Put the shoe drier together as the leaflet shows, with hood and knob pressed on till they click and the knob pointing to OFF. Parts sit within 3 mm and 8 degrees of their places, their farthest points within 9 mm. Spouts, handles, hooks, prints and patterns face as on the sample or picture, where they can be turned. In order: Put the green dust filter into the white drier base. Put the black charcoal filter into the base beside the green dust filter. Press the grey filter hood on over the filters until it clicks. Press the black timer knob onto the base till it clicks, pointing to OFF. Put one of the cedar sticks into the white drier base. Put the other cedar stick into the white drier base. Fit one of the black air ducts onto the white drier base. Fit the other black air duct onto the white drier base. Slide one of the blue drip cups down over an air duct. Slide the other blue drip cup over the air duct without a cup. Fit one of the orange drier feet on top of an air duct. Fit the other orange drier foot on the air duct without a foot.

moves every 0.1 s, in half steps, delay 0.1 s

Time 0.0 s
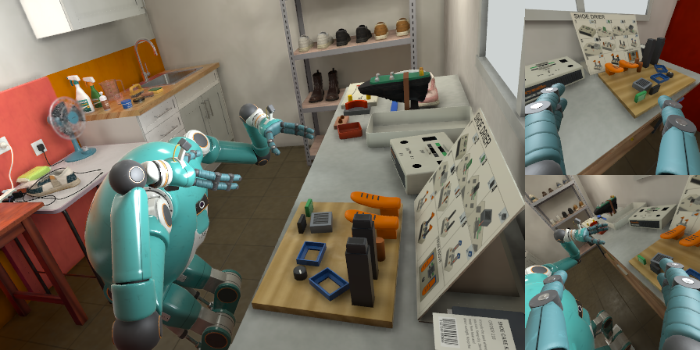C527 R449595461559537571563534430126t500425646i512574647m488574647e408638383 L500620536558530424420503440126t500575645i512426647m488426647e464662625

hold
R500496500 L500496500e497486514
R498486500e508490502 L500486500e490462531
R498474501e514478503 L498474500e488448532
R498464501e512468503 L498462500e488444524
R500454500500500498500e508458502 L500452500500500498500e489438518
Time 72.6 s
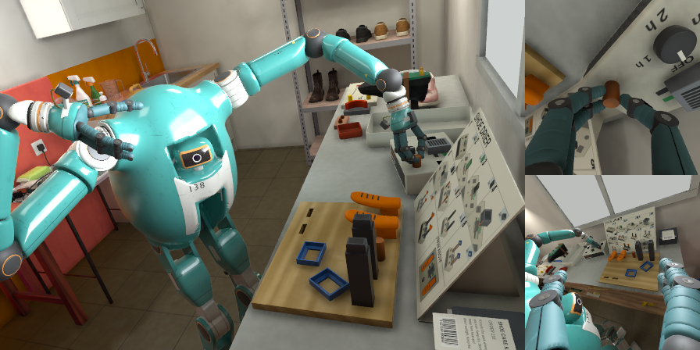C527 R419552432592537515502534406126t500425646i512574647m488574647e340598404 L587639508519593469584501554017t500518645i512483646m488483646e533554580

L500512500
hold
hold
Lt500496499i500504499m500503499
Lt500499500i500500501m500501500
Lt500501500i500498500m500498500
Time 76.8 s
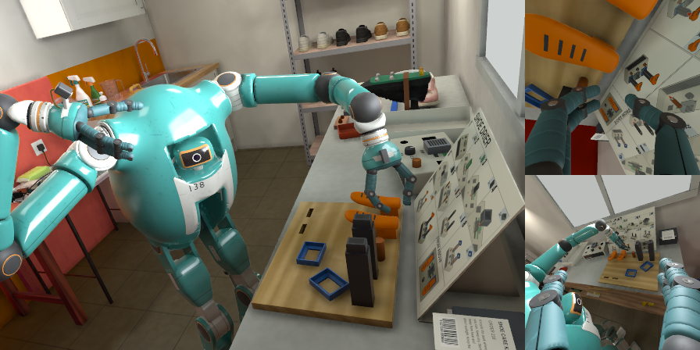C527 R419552432592537515502534406126t500425646i512574647m488574647e340598404 L552633443513592464599489508034t500526645i512475647m488475646e535582538

L453520457494500509500e474562465
L463518468494498509500e476554473
L470514478496496509500e478544480
L479516486498498508500e483534485
L488506491e490518491
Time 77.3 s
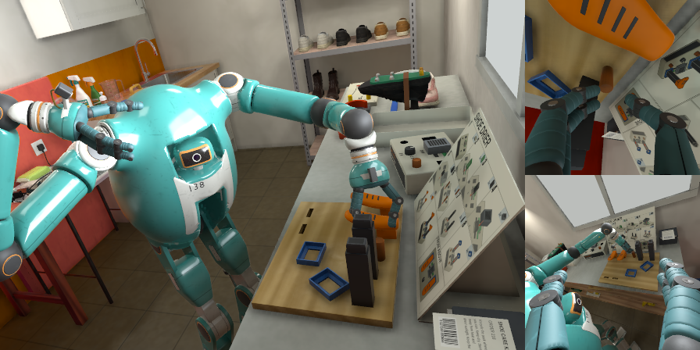C527 R419552432591537515502534406126t500425646i512574647m488574647e340598404 L539638432505591459600499510034t500526645i512475647m488475646e528598529

L495504497
L498500500500498500500
hold
hold
L500510498
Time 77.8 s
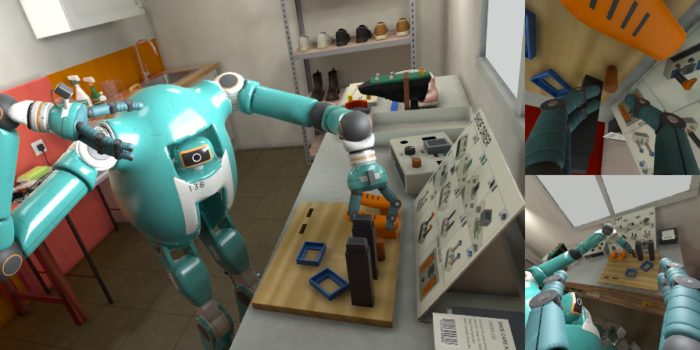C527 R419552432592537515502534406126t500425646i512574647m488574647e340598404 L538639431504591459599500511034t500526645i512475647m488475646e527600528

L499520496
L498528493t500496499i500503499m500503499
L500530494t500498500i500502500m500502500
L499528496t500495499i500504499m500504499
L500520498t500501500i500499500m500499500
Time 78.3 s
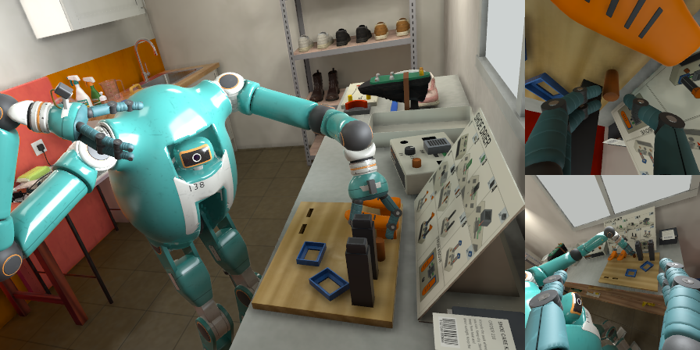C527 R419552432592537515502534406126t500425646i512574647m488574647e340598404 L538645430504591459599500511030t500524645i512477646m488477646e526602527

Lt500501500i500499500m500499500
L500502500m500499501
Lt500497501i500503501m500503501
Li500504500
Lt500496500i500505500m500505500
Li500502500m500502500
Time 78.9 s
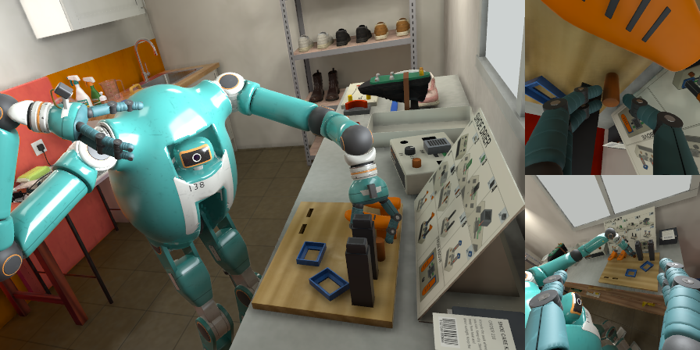C527 R419552432592537515502534406126t500425646i512574647m488574647e340598404 L538646430504591459599500511028t500523645i512478647m488478647e525603527

Lt500492497i500506498m500506498
Lt500497500i500503500m500503500
Lt500493498i500506498m500506498
Lt500486494i500511496m500512496
L500498500t500481491i500515494m500516494
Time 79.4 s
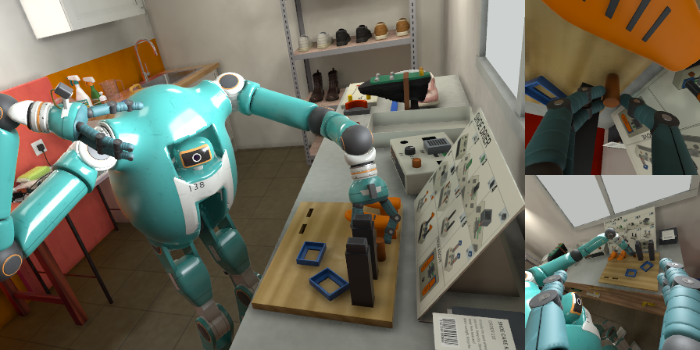C527 R419552432592537515502534406126t500425646i512574647m488574647e340598404 L538646430504591459599500511019t500518645i512483646m488482646e525603527

L500482500t500484493i500512496m500513495
L500462500i500512496
L501438502t500485494
L503424511t500486494i500511496m500512496
L515422537500496500500
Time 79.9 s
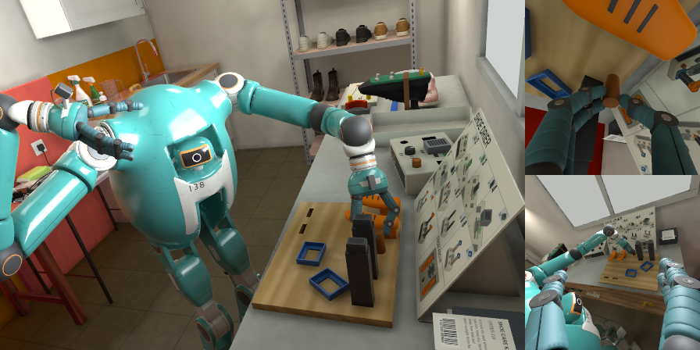C527 R419552432592537515502534406126t500425646i512574647m488574647e340598404 L538641430504591459599500511016t500517644i512484646m488483646e526600526

L529438565500492500500t500486495
L540460586502490500500
L542480595502490500500t500487495i500510497
L543492598501490502500m500511496
L545496598501490502500t500488495i500509497
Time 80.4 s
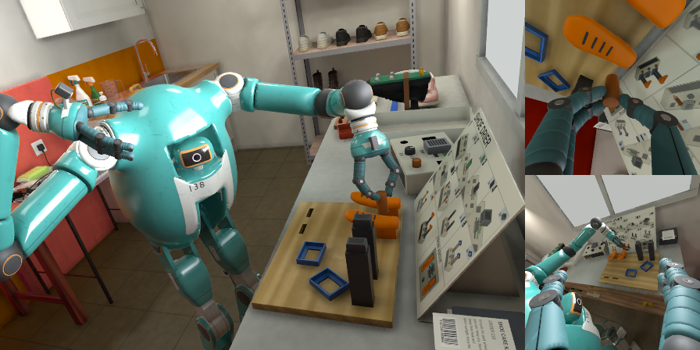C527 R419552432592537515502534406126t500425646i512574647m488574647e340598404 L546625447507591459598500517016t500517645i512484646m488483646e533595541

L543498598502490500500m500510497
L543500598502490500500t500489496m500509497
L545500598502490500500i500508497
L543498598502490500500t500490496
L543498598502490500500
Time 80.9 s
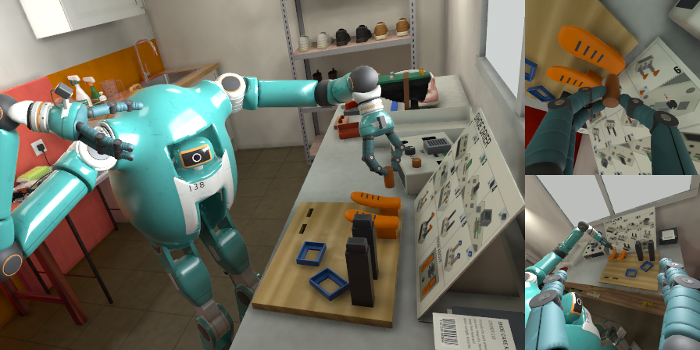C527 R419552432592537515502534406126t500425646i512574647m488574647e340598404 L558624474511592461596500527016t500517645i512484646m488483646e536593566

L543498598502490500500e486488581
L543500598502490500500
L543500598502490500500
L545500598502488500500
L545498598500488500500
